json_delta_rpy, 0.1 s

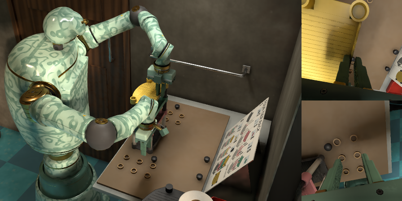R 441 -152 161, 0 -1 -100, -28 -96 1, 40. L 477 59 293, -1 0 -100, 95 -30 -1, 10. Base. Camera 552 -1130 1114, -8 81 -59, 99 11 2

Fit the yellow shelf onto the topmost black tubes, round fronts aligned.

{"left": {"position": {"x": 0.0, "y": -1.0, "z": 0.1}, "grip": 0.22}}
